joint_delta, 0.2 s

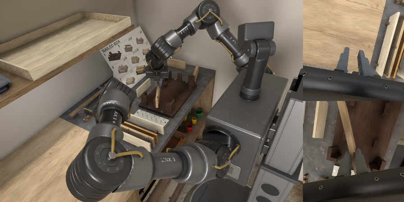R joints 137 -3 -121 96 -71 34 58, 516 -82 951, 19 -26 -95, -85 -52 -3, 11. L joints 156 54 -127 129 -77 20 -17, 436 377 983, 34 3 -94, 8 -100 0, 21. Torso joints 536. Base. Camera -72 669 1589, 51 -59 -62, -80 -60 -9

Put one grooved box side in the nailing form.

R483520473456477520522489
